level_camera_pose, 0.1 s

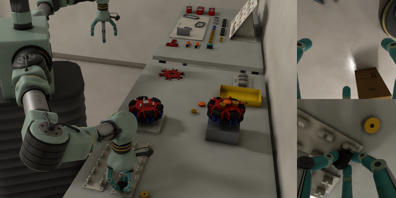R -66 799 828, 0 100 0, -24 0 -97, 23, tips 0 -24 147, 14 10 149, -14 10 150. L -235 652 1844, 0 100 0, 12 0 -99, 133, tips 0 75 147, 64 -37 147, -65 -37 146. Base. Camera 1651, 1 50 87, 100 -2 0
R484700457500600500476500403023t500500500i500500500m500500500 L441663711500600500512500401133t500500500i500500500m500500500 B500500500

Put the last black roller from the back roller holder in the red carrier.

R484698457500600500476500403008t500513495i495494498m505494497
